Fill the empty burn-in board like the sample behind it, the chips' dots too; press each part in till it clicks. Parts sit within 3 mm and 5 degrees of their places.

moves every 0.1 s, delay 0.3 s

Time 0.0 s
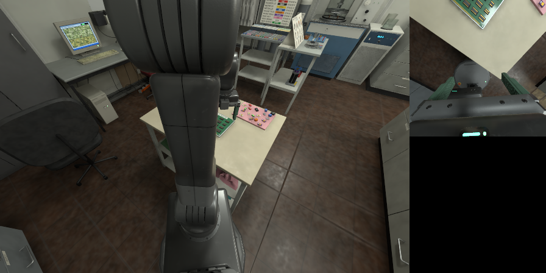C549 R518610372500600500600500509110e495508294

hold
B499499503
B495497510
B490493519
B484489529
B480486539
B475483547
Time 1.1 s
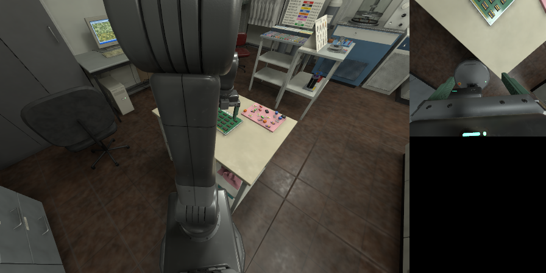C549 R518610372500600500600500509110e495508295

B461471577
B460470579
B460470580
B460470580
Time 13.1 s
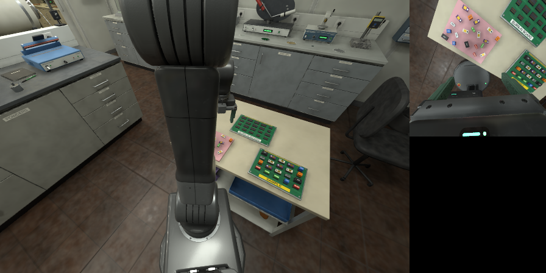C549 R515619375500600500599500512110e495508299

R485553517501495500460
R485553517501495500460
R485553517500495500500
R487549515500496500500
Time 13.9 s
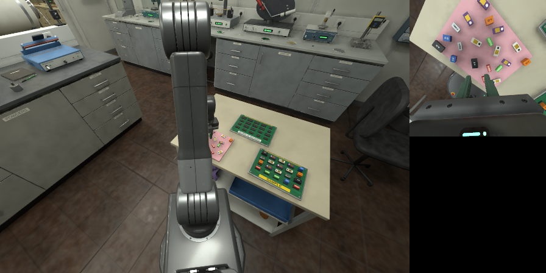C549 R503663389500600499597500526030e490523343

R498511501
R500505500
R500501499501500500500
hold
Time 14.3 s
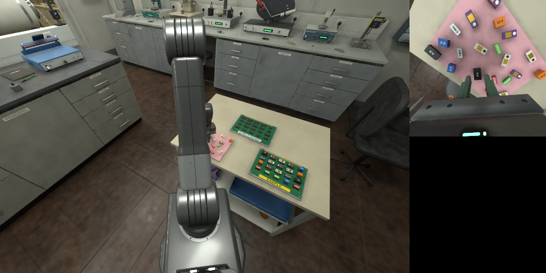C549 R501674392500600499596500528030e488531354

hold
hold
hold
hold
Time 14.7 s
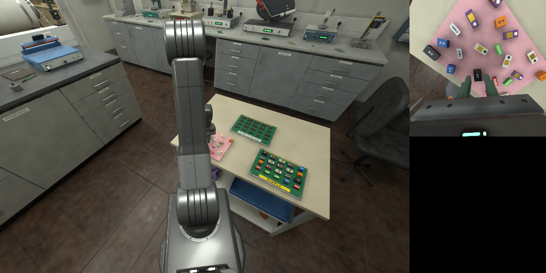C549 R501675392500600500596500528030e488532356

hold
hold
R500505499
R500511499
R500512499
R500509499
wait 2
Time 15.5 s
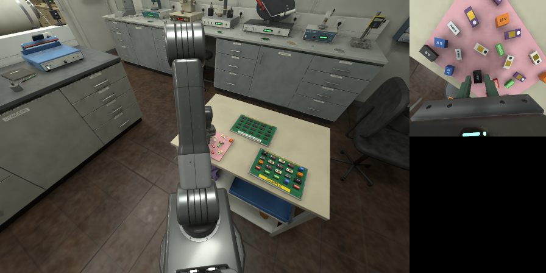C549 R501678392500600500596500528030e488534357

R500499499500500500470
hold
hold
hold
hold
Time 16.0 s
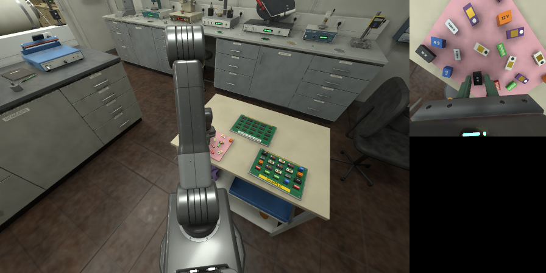C549 R501680392500600500596500528030e487535359

hold
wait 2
R500494499
R501487500
R502482501
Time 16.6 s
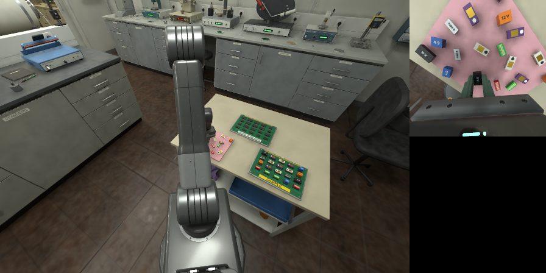C549 R501680392500600500596500528019e487535359

R506482503500499500500
R515484510500496500500
R525488517500493500500
R538492526500490500500
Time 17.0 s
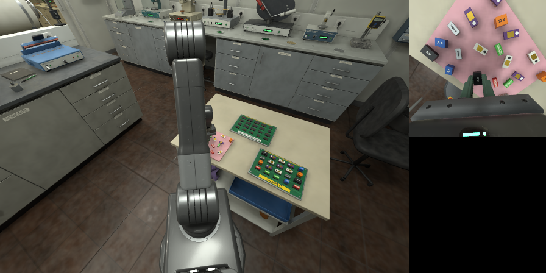C549 R501675392500600500596500528019e488532356

R548495533500488500500
R552497536500487499500
R552499536500487499500
R552499535500487499500
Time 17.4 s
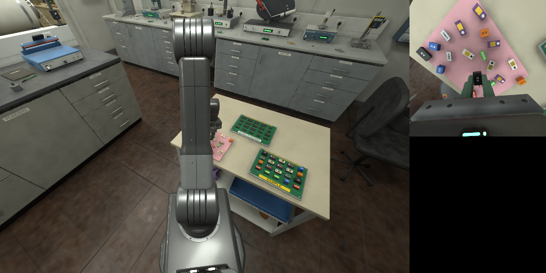C549 R512670399500600500593500538019e495532356

R552499535501487500500
R551499535501486500500
R551500536501486499500
R551500536500487499500
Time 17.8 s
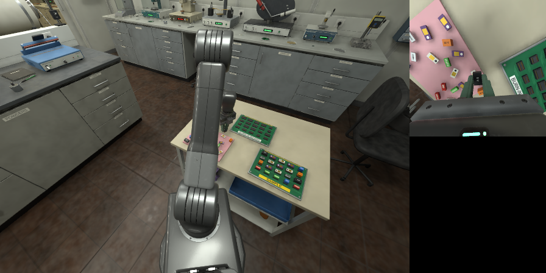C549 R534670415500600499584501555019e508539363

R550499535500487500500
R546500532501488500500
R540501527501490499500
R529502520501492499500
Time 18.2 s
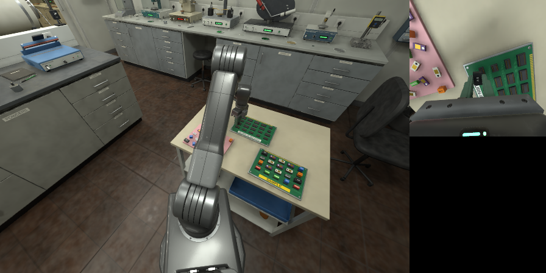C549 R557670431500600499571501571019e520551370

R519503514501495500500
R511503508501497500500
R505503503
R501501500
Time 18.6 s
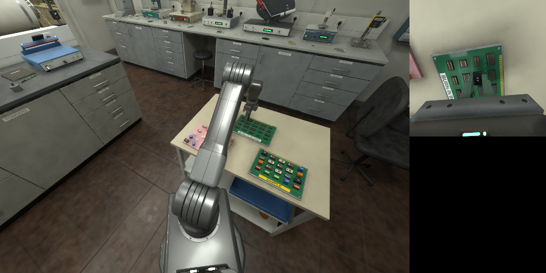C549 R574671443500600499558501581019e530565376

hold
hold
R499499500
hold
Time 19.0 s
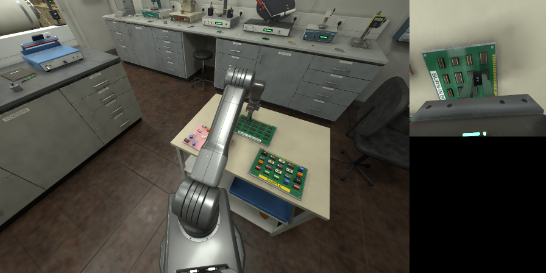C549 R577672445500600500556500583019e532569377

R496499504500499500500
R491499514
R487499520500498499500
R487499520500498499500
R491499514
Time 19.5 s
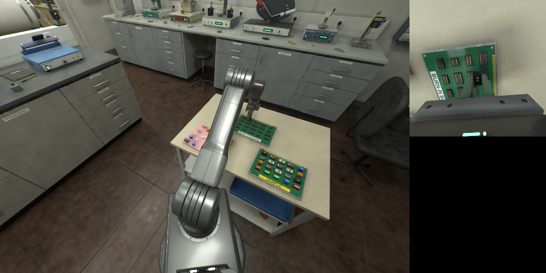C549 R577672446500600500556500583019e531570378

R495499507
R498499501
hold
hold
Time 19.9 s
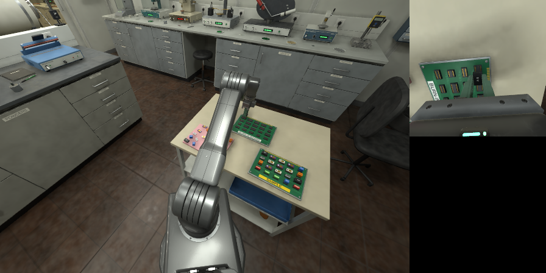C549 R572672454501600500554500584019e528576381

hold
R499499499500499500500
R499498499
R499498499500500500500
hold
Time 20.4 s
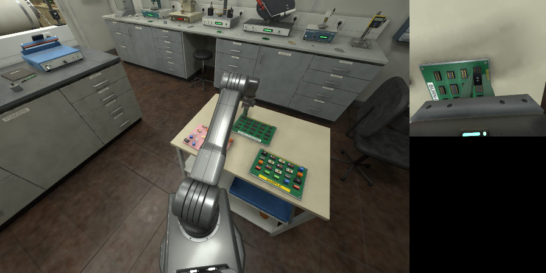C549 R572672455500600500554500584019e528576382

hold
R499505499
R499511499
R499511499
R500507499
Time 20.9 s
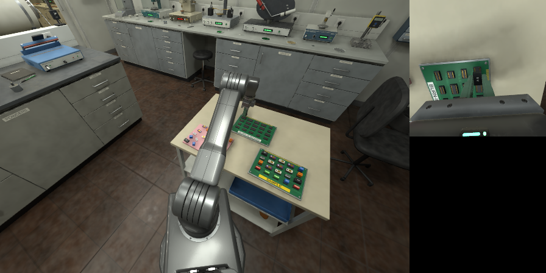C549 R572672455500600500554500584019e528576382

R500505499
R499506499
R499507499
R499508499
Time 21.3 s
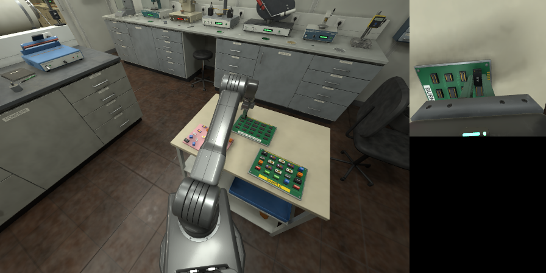C549 R572677455500600500554500584019e528578382

R499512499
R499515498
R499516499
hold
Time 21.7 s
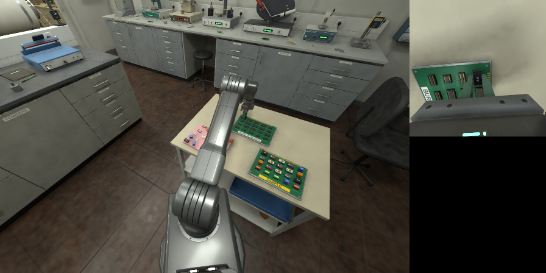C549 R572678455500600500554500584019e529580383

hold
R499507499
R499501499500500500510
R499499499500500500507
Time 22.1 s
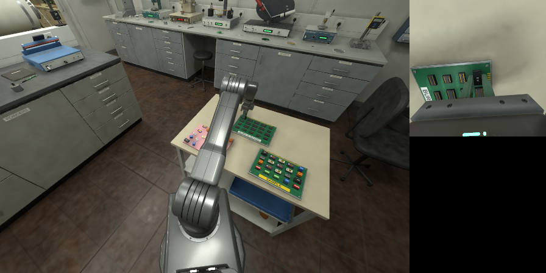C548 R572678456500600500554500584019e529580384

hold
hold
hold
hold
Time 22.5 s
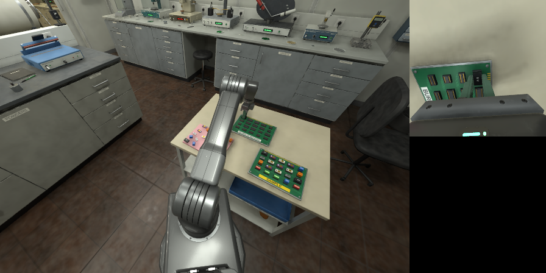C549 R572678455500600500554500584020e529579383

hold
hold
R500494499
R499489499
R497486498
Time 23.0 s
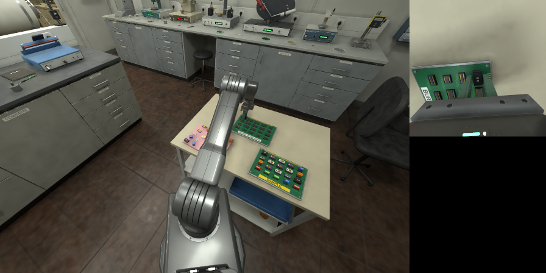C549 R572678455500600500554500584026e529579383

R493487496
R484488492
R473490487
R460492482
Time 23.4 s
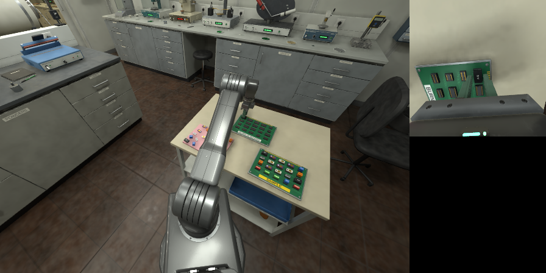C549 R571675454500600500554500584026e528577382

R450495478
R446498475500499500500
R445499475
R446499475
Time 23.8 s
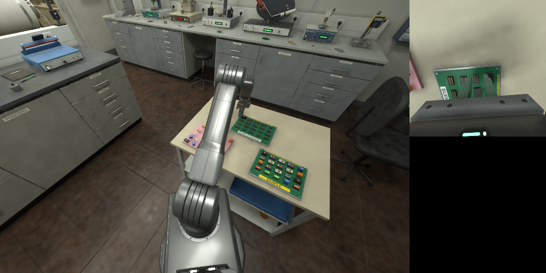C549 R560671449500600500554500584026e522566379

R446499475
R446499475
R447499476
R452501478500499500500
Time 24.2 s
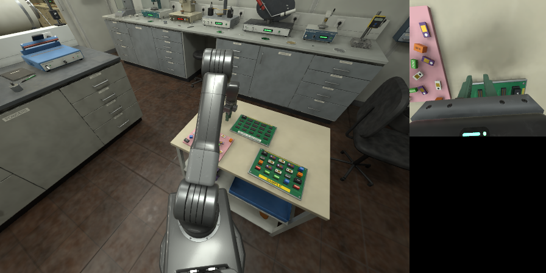C549 R537671439501600500553499585026e509552373

R458503481
R469505485
R479507489499500501500
R488507494
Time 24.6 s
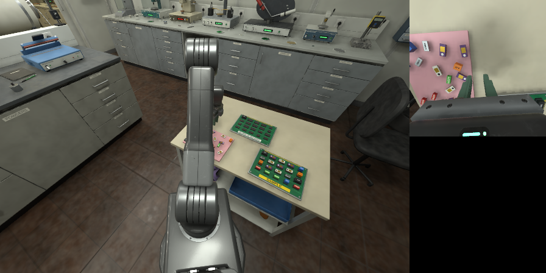C549 R515671429501600500552499585026e497544368

R494506497
hold
hold
hold
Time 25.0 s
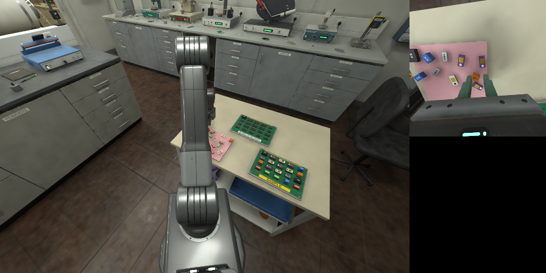C549 R505674425500600500552500585026e491543367

R495499507500499500500
R491499514
R489500517500498500500
R491499515
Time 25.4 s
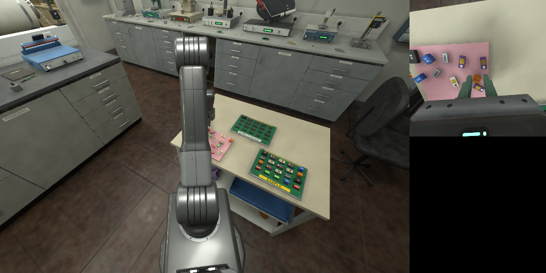C549 R504675424500600500552500585026e491544368

R495499508
hold
R500499499501500500500
hold
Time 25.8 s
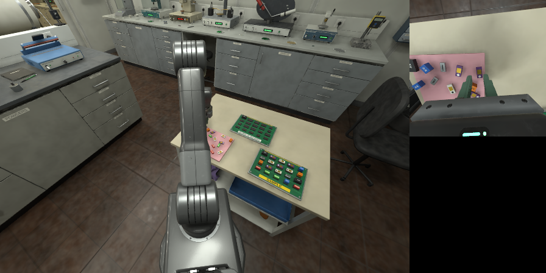C549 R500675431500600499550501586026e489547370

hold
R500507500500499500500
R500513500
R500514500
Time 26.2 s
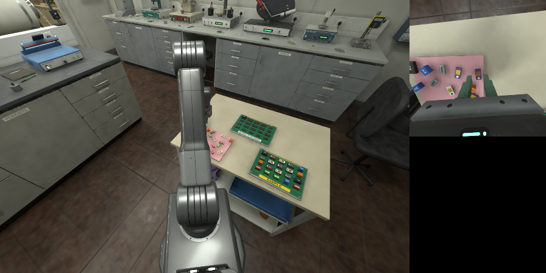C549 R500675432500600500550500586026e488547370

R500510499
R500505499
hold
hold
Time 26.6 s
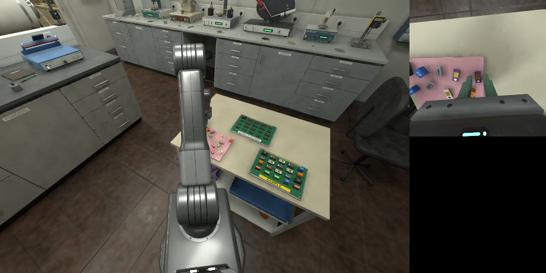C549 R500679432500600500549500587026e488550373

R500499499500500500474
hold
hold
hold
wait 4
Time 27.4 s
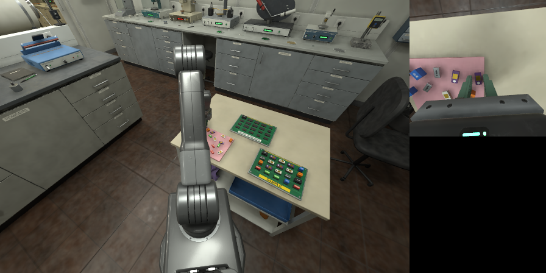C549 R500681432500600500549500587025e488551373

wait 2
R500493500
R501487500
R502482499500501500500
R505482499500505500500
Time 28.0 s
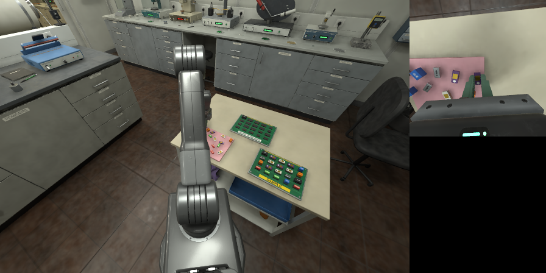C549 R500680432500600500549500587014e488551373

R512484500500513500500
R520487501500521500500
R530491502500531500500
R537495503500539500500
